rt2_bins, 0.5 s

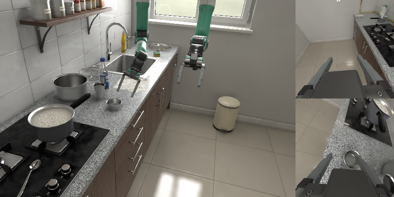R 361 -177 986, 64 -17 -75, 10 -95 30, 80. L 535 200 1190, 84 0 -54, 0 -100 0, 80. Base. Camera 1466 270 1597, -85 -23 -48, -29 96 4

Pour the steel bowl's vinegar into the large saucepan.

0 135 119 105 130 127 128 159 128 128 128 128 128 128 0 128 128 128
